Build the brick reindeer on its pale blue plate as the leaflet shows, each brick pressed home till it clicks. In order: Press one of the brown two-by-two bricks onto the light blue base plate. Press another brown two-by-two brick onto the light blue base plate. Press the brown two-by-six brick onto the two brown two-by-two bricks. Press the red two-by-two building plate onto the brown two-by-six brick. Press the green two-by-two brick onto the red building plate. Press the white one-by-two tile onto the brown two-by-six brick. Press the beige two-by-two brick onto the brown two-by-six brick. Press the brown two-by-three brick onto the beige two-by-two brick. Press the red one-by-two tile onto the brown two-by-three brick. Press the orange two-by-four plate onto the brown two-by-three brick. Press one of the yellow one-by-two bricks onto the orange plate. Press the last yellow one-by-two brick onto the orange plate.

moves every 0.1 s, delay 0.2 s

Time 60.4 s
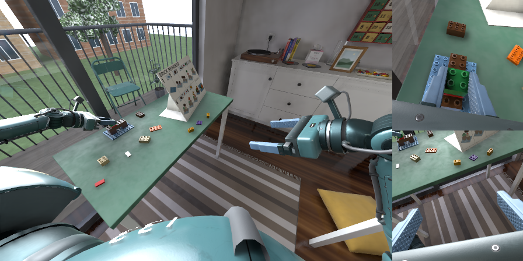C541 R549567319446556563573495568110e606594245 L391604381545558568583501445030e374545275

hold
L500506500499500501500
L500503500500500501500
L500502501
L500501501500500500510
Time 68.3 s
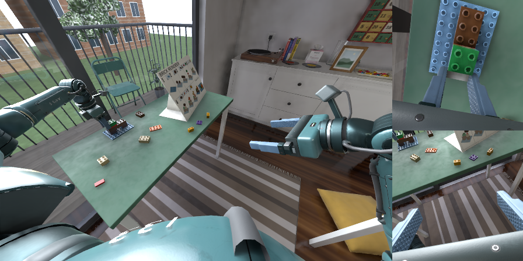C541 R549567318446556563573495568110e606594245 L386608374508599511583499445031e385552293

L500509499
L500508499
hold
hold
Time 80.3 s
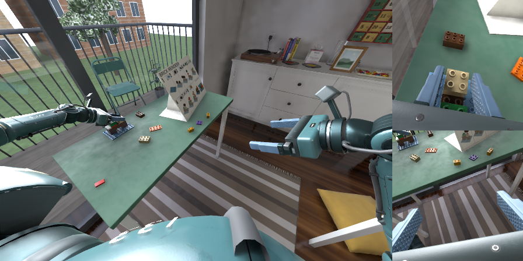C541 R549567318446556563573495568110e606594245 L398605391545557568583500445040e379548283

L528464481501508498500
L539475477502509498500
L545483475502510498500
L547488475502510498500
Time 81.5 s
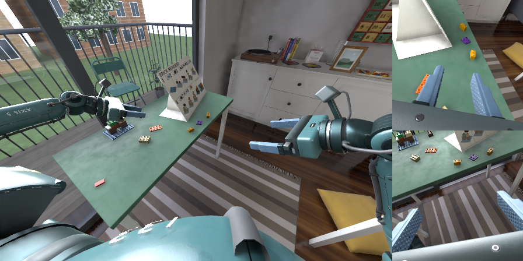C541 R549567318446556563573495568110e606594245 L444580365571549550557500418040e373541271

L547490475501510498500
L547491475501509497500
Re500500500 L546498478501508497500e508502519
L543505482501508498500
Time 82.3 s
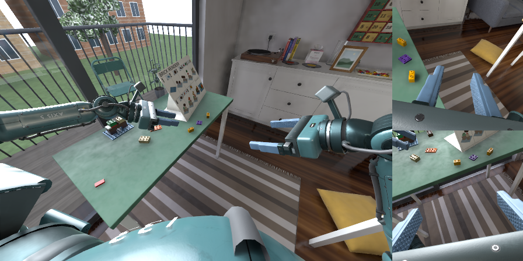C541 R549567318446556563573495568110e606594245 L482577347585543531534500406040e378544283

L500501501
hold
hold
hold
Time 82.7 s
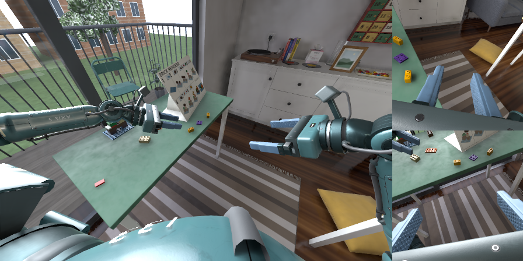C541 R549567318446556563573495568110e606594245 L484579347585543530534500406040e379545284

B501499501
B504497505
B508493511
B512490517
B516486523
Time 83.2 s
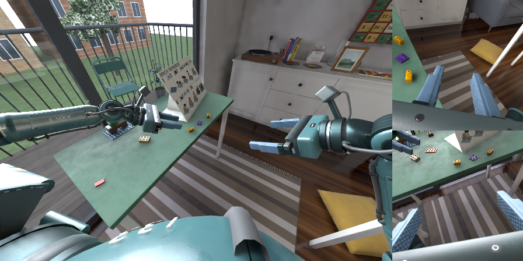C541 R549567318446556563573495568110e606594244 L484579347585542530534500406040e379545285

B520483528
B523480533
B527478538
B531475543
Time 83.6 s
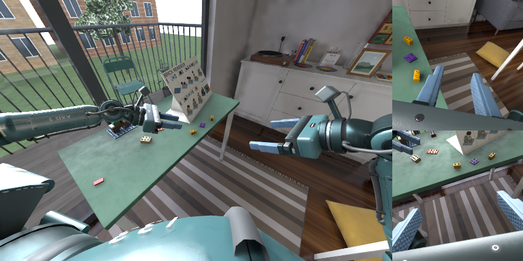C541 R549567318446556563573495568110e605594243 L484579347585543530534500406040e378545285

B534472547
B537470551
B539469554
B541467557
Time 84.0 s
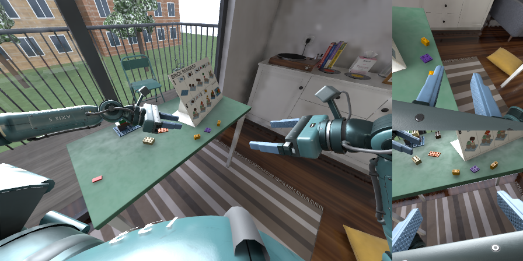C541 R549567318446556563573495568110e605594242 L484579347585543530534500406040e378545285

B543466559
B545464562
B546464563
B547463564
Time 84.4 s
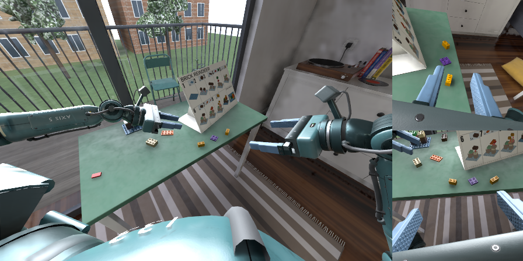C541 R549567319446556563573495568110e604594241 L484579347585543531534500406040e378545285

B547463564
B547463565
B546464564
B545464562
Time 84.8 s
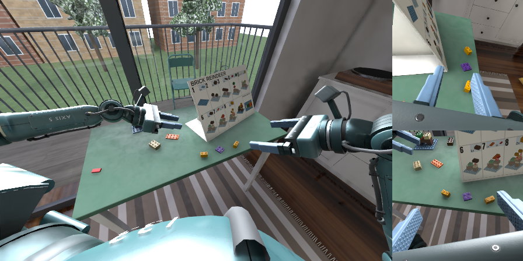C541 R549567318446556563573495568110e604594241 L484579347585543531534500406040e378545285

B544465560
B542466558
B540468556
B538470553
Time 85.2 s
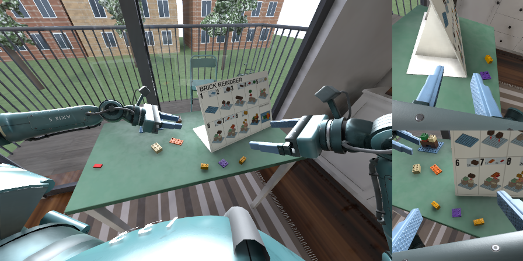C541 R549567318446556563573495568110e604594241 L484579347585543531534500406040e378545285

B535472549
B532474544
B529476540
B525479535
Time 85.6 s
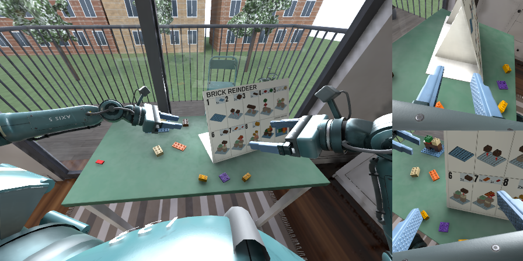C541 R549567318446556563573495568110e605594242 L484579347585543530534500406040e378545285

B521482530
B517485525
B514488520
B510492514
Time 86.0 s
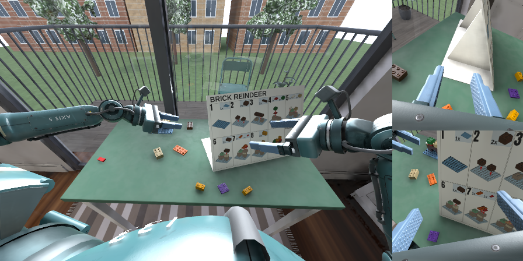C541 R549567318446556563573495568110e606594243 L484579347585543530534500406040e378545285

B506495508
hold
hold
hold
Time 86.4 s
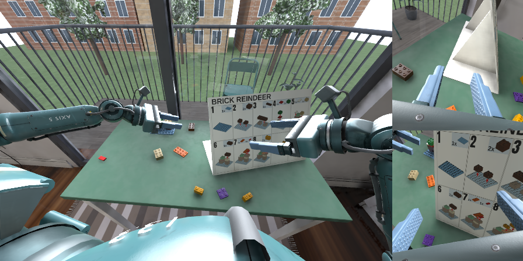C541 R549567318446556563573495568110e606594245 L484579347585543530534500406040e379545284

hold
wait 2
Le500504499
Le500508498
hold
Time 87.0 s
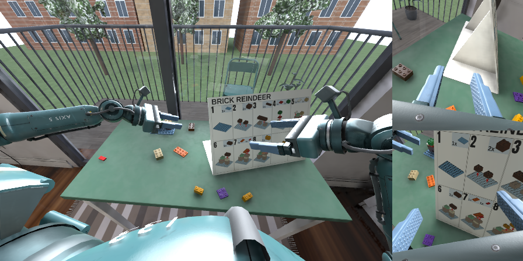C541 R549567318446556563573495568110e606594245 L484579347585543530534500406040e379545284

Le501509498
Le500511498
Le501513498
hold
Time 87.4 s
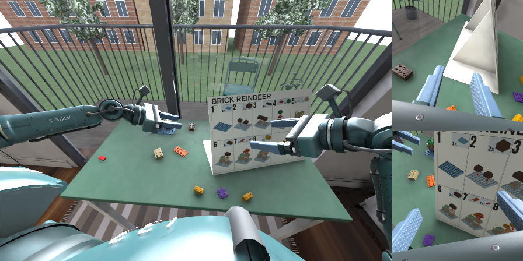C541 R549567318446556563573495568110e606594245 L484579347585543530533501406040e379548284

Le501511498
Le501513498
Le501515497
Le502517497
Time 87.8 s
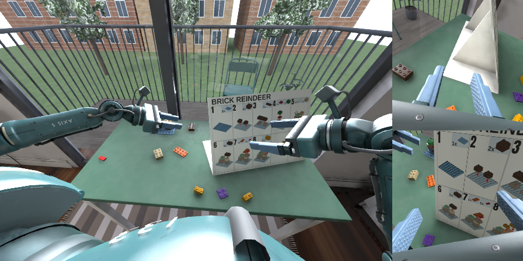C541 R549567318446556563573495568110e606594245 L484579347585543530533501406040e379553283

Le503518497
Le504520497
Le505523496
Le507527496
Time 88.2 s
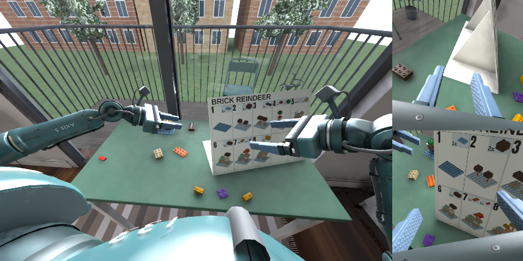C541 R549567318446556563573495568110e606594245 L484579347585543530533500406040e380559282

Le510530496
Le513534495
L501499500e517536495
Le521537496
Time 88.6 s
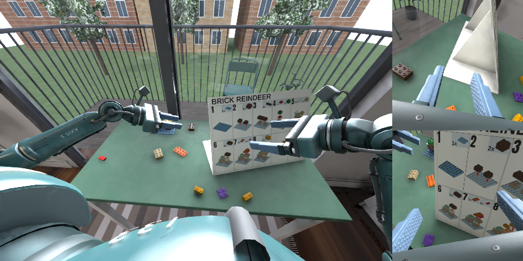C541 R549567318446556563573495568110e606594245 L484579347585543530533500406040e383570280

Le525537497
L500500500e529537497
Le532535497
Le528527498
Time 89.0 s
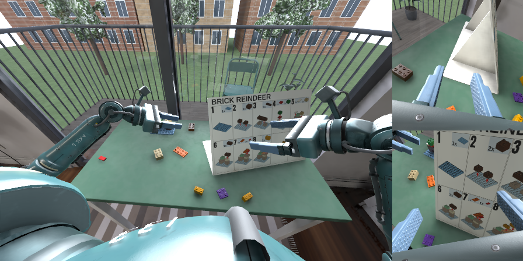C541 R549567318446556563573495568110e606594245 L484579347585543530534500406040e392586278

hold
hold
hold
L502505508500502501500
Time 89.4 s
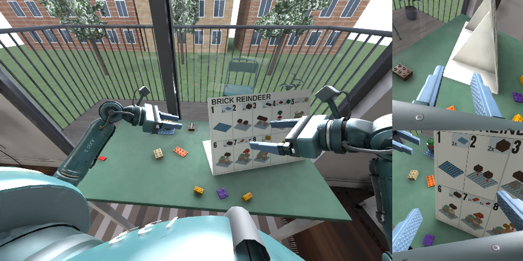C541 R549567318446556563573495568110e606594245 L484579347585543530534500406040e402597278

L504511518499504503527
L506520530497508507500
L507526538497510511500
L508527541498512513500e527484544
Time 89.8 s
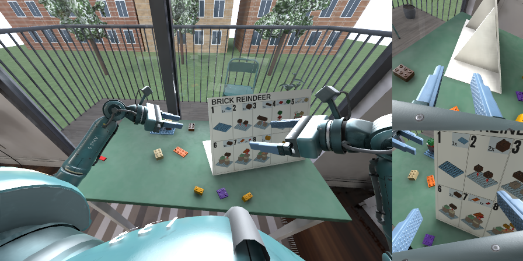C541 R549567318446556563573495568110e606594245 L484582351585545528531500405044e404596281

L508527541498512514500e532482543
L508527541498512515500e535477542
L507528541499512515500e538473539
L507529538500511513500
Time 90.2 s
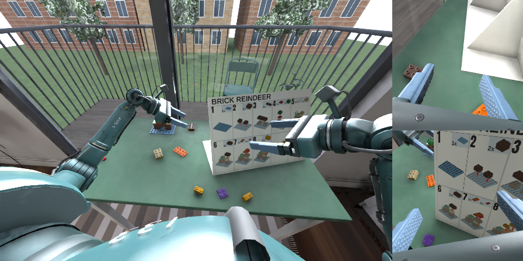C541 R549567318446556563573495568110e606594245 L487593367579560512515500401067e414589299

L508529534501509512500
L507525524501506509500
L506520513501504506500
L503514505
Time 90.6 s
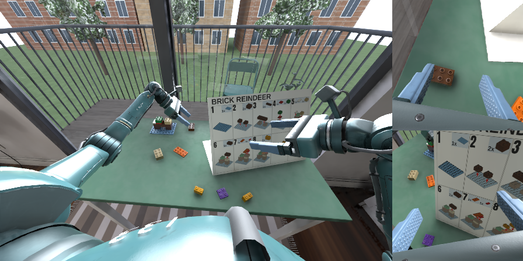C541 R549567318446556563573495568110e606594245 L491606385566575497497499400067e434575316

L502506502
hold
L500501500
L500501500
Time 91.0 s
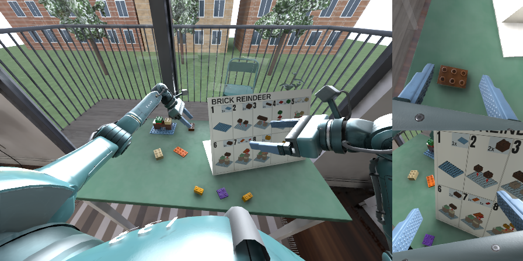C541 R549567318446556563573495568110e606594245 L492610387563577496494500400067e437574317

hold
hold
L501503500
L502506500
L503513501
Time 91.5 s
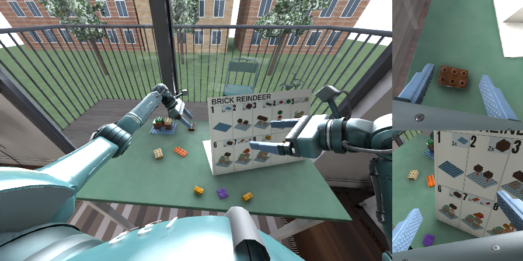C541 R549567318446556563573495568110e606594245 L492611387563578496494500400067e437574317

L504518502500499500500
L503516502
L502510502500500500492
L502504501
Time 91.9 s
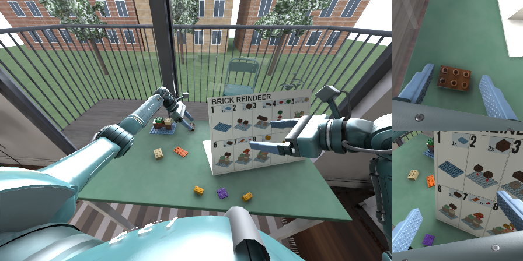C541 R549567318446556563573495568110e606594245 L493616387563577497495500400067e439575317

L501502500
hold
hold
L499500500500499500460
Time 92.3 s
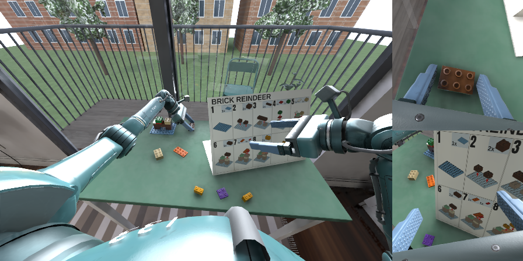C541 R549567318446556563573495568110e606594245 L494619388563577497495500400059e440575317

L500500500500500500460
L500500500500500500460
L500500500500500500490
L499498500500499500490
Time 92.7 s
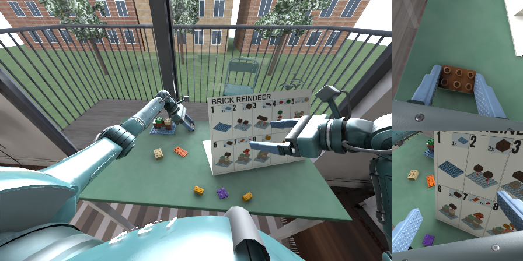C541 R549567318446556563573495568110e606594245 L494619388563577497495500400047e440575317

L499492501500497500490
L499486501500493500500
L498483501500488500500
L496483501500484500500
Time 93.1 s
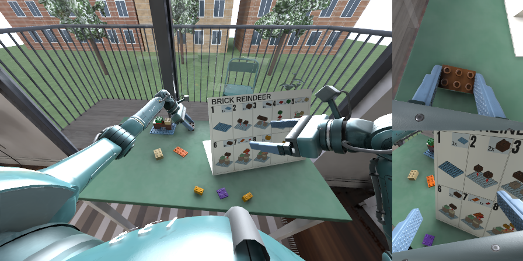C541 R549567318446556563573495568110e606594245 L494617388563578498497500400046e439576316

L494483501500482500500
L493485500500482500500e483511489
L491487499500482500500
L489490500500482499500
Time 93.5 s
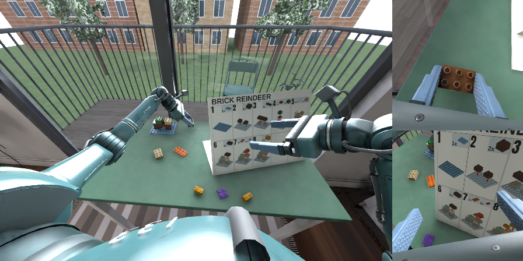C541 R549567318446556563573495568110e606594245 L492610388562578512519500402046e431580313

L488492500500482499500
L487493500500482500500
L487493500499482500500
L487494500499482500500
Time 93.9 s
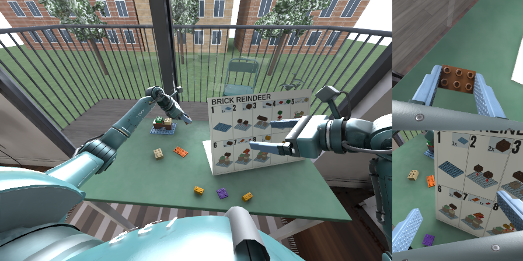C541 R549567318446556563573495568110e606594245 L488606388557577528544500410046e424584308

L487495500500482500500
L487495500500482500500
L486495500500482500500
L486494500499482500500
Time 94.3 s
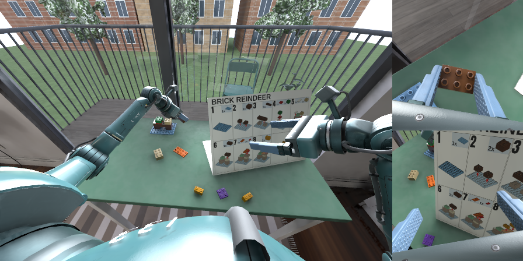C541 R549567318446556563573495568110e606594245 L481602388546577544569500427046e418585304

L486495499499482500500e499505496
L486495500500482500500
L486495499500482501500
L485494499500482501500
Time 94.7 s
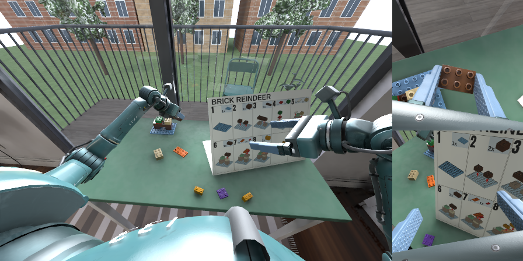C541 R549567318446556563573495568110e606594245 L476600388535578553584500445046e416586303

L484494499500482500500
L483495500500482500500
L482497501499482500500
L485501501500484500500
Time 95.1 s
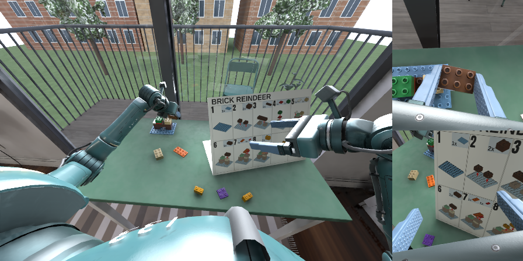C541 R549567318446556563573495568110e606594245 L470598387519577560595500470046e416587302

L490505502500489500500
L496507502500494500500e498498500
L499505502e495494502
Le495495502
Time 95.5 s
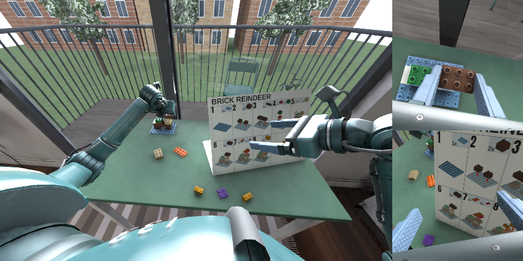C541 R549567318446556563573495568110e606594245 L463598388506577563600500492046e417588301

L500501500
hold
hold
L500503499
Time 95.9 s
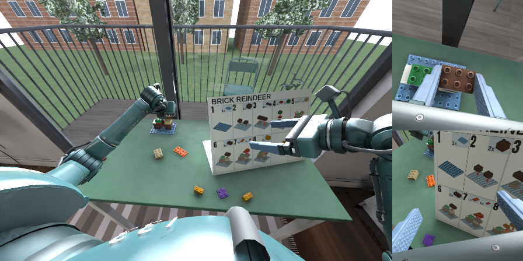C541 R549567318446556563573495568110e606594245 L463599388504577563600500494046e415586302

L501505498500500501500
L501505498
L501504499
L500504500
L500505500
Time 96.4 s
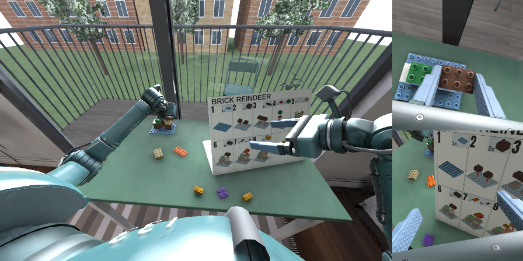C541 R549567318446556563573495568110e606594245 L463600388504577563600501494046e415587301

hold
hold
L500502500500500500500
hold
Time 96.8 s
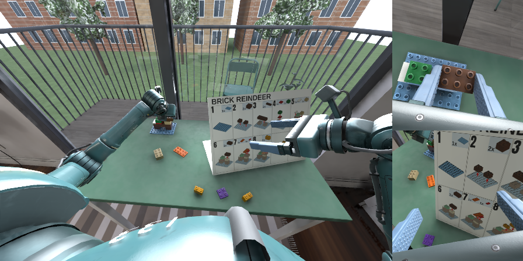C541 R549567318446556563573495568110e606594245 L463602388504577564600501493046e415587301

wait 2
L500501500
L501501500
L502501500
L501501501
L498501501
L498501499
L499501498
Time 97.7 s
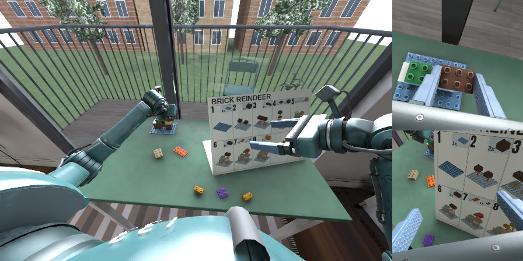C541 R549567318446556563573495568110e606594245 L464602388504577564600501494046e415587301

L501501498
hold
L501501500
L500502501
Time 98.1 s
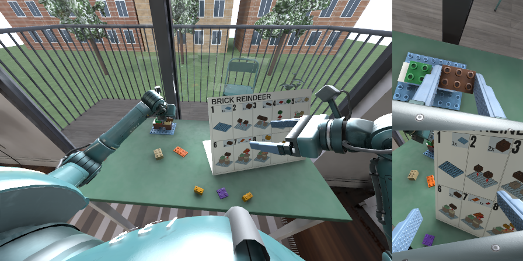C541 R549567318446556563573495568110e606594245 L463602387504577564600501494046e415587301

L500505501499500500500
L499508501498500500500
L499512500
L499514499498500500500
L499513499497500501500
